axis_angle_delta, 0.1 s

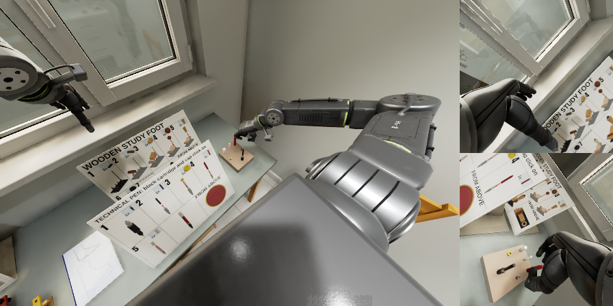R 423 -354 181, 5 -7 -100, 78 63 -1, 13, tips 14 22 90, 15 57 92, 5 37 62, -8 34 56, -18 33 50. L 564 75 442, 0 0 -100, -100 0 0, 81, tips 13 10 103, 18 -89 104, 3 -90 105, -11 -90 102, -24 -88 86. Base. Head -36 55. Camera 111 -44 709, 46 -34 -82, -59 -81 0

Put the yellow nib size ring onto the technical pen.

right position: 0.2 0.5 0.1; rotation: 0.36 0.32 0.88 9.7; gripper: 1.3; thumb: 0.0 0.0 0.0; index: 0.0 0.0 0.0; middle: 0.0 0.0 0.0; ring: 0.0 0.0 0.0; little: 0.0 0.0 0.0
left position: 0.0 0.0 0.0; rotation: -0.15 0.99 -0.03 0.1
base: 0.0 0.0 0.0
